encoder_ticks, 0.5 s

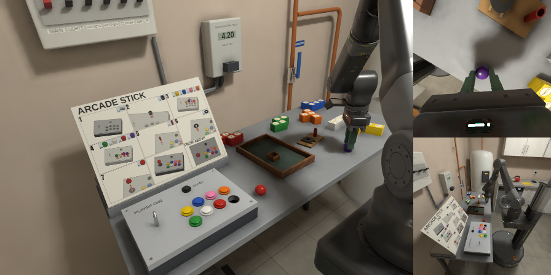R joints 41 48 95 0 37 -83, 370 -352 833, 0 0 -100, 67 -74 0, 32. Torso joints 468. Base. Camera -24 470 1305, 77 -45 -46, -54 -84 -9
2511,2597,3127,2051,2468,1102,32,468,0,0,2048

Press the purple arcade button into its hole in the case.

2490,2511,3146,2051,2535,1123,0,468,0,0,2048
